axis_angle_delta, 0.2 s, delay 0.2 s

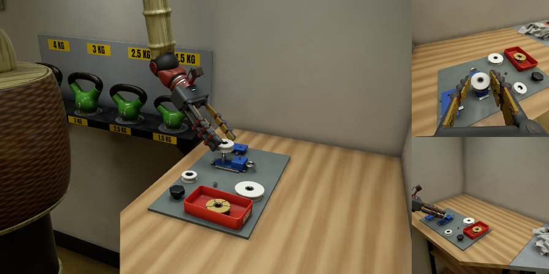R 403 -441 936, -12 -81 -57, -99 14 0, 50. Base. Camera -324 -907 1303, 75 53 -39, 59 -81 2

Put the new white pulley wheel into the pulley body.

position: 0.1 0.1 -1.7; gripper: 4.1
base: 0.0 0.0 0.0
